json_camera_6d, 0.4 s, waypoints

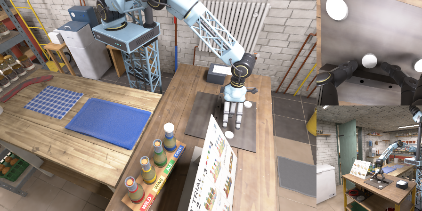R 377 19 930, 7 67 74, -17 74 -65, 56, tips 0 -40 176, 30 125 157, 0 38 178, -30 125 157. Base. Camera 776, -8 -67 -74
{"arm": {"position": [0.377, 0.019, 0.930], "rotation": [0.983, 0.079, -0.166, -0.169, 0.741, -0.649], "gripper": 0.056, "thumb": [0.000, -0.040, 0.176], "index": [0.030, 0.125, 0.157], "middle": [0.000, 0.038, 0.178], "ring": [-0.030, 0.125, 0.157]}, "base": [0.000, 0.000, 0.000]}

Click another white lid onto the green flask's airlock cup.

{"arm": {"position": [0.376, 0.029, 0.941], "rotation": [0.983, 0.078, -0.166, -0.169, 0.741, -0.650], "gripper": 0.056, "thumb": [0.000, -0.041, 0.176], "index": [0.030, 0.124, 0.157], "middle": [0.000, 0.038, 0.178], "ring": [-0.030, 0.124, 0.157]}, "base": [0.000, 0.000, 0.000]}
